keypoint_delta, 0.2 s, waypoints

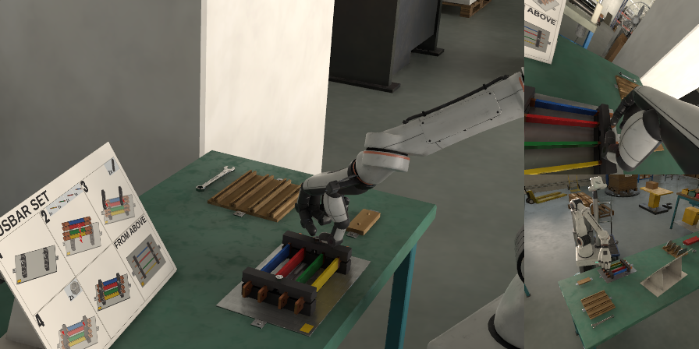R 154 852 1577, -4 100 5, -58 -6 81, 3, tips 24 48 154, 25 85 157, 9 61 105, -14 57 94, -30 56 84. Base. Camera 1772, 2 41 91, 100 -4 0

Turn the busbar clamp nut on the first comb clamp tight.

R500502500498499504503499496t501505500i501495500m500500500r500500500l500500500 B500500500
